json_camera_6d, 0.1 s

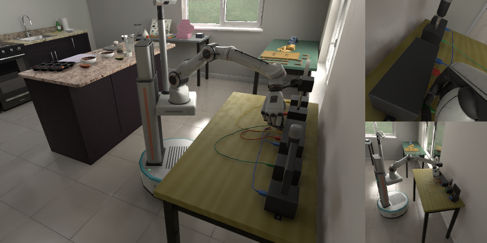R 515 35 1237, 30 85 44, -49 53 -69, 0, tips 23 52 154, 26 78 157, 9 64 89, -14 61 79, -31 59 72. Base. Camera 681, -4 -87 -49
{"arm": {"position": [0.515, 0.035, 1.237], "rotation": [0.819, 0.010, -0.574, -0.490, 0.532, -0.690], "gripper": 0.000, "thumb": [0.023, 0.052, 0.154], "index": [0.026, 0.078, 0.157], "middle": [0.009, 0.064, 0.089], "ring": [-0.014, 0.061, 0.079], "little": [-0.031, 0.059, 0.072]}, "base": [0.000, 0.000, 0.000]}

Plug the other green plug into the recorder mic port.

{"arm": {"position": [0.515, 0.036, 1.237], "rotation": [0.812, -0.010, -0.583, -0.488, 0.537, -0.689], "gripper": 0.000, "thumb": [0.023, 0.050, 0.154], "index": [0.026, 0.080, 0.157], "middle": [0.009, 0.064, 0.089], "ring": [-0.014, 0.061, 0.079], "little": [-0.030, 0.059, 0.072]}, "base": [0.000, 0.000, 0.000]}
